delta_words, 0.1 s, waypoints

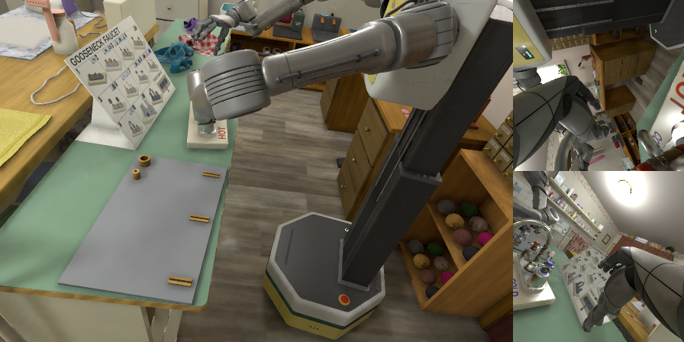R -130 448 1213, -40 79 -47, -52 -62 -60, 104, tips 9 -10 133, 25 112 135, 6 113 135, -11 113 131. L 3 504 960, -3 46 89, -100 0 -4, 22, tips 14 -24 134, 16 -77 135, 7 -47 80, -11 -44 71. Base. Camera 1479, 8 66 75, 99 -12 0

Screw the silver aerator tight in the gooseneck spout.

R away 1 tipaway 0t500500500i500500500m500500500r500500500 L left 2 up 1 away 1 tipnear 1 cw 7 open 1t500501499i500500500m499500500r500500499 B501500500
